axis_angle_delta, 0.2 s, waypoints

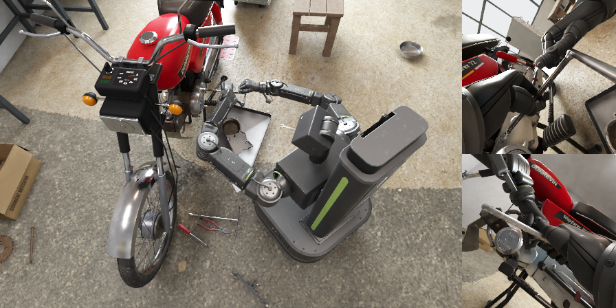R 653 -57 337, 45 74 -50, 34 38 86, 0, tips 53 81 67, 19 41 57, 4 40 53, -10 37 47, -25 38 44. L 680 -7 347, 42 0 -91, -67 67 -32, 0, tips 11 -34 103, 15 -39 104, 5 -36 58, -9 -34 54, -18 -33 49. Base. Camera -214 489 1551, 42 -22 -88, -57 -82 -7

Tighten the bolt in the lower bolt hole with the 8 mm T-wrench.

right position: -0.1 0.1 0.1; rotation: 0.34 0.57 0.75 1.3; thumb: 0.0 0.0 0.0; index: 0.0 0.1 -0.4; middle: 0.0 0.2 -0.4; ring: 0.0 0.2 -0.2; little: 0.0 0.0 0.0
left position: 0.1 0.0 -0.3; rotation: 0.02 -0.26 -0.96 0.8; thumb: 1.0 -4.1 -3.1; index: 1.0 3.6 -3.5; middle: 0.0 0.0 -0.2; ring: 0.0 0.0 -0.2; little: 0.1 0.0 -0.1
base: 0.0 0.0 0.0
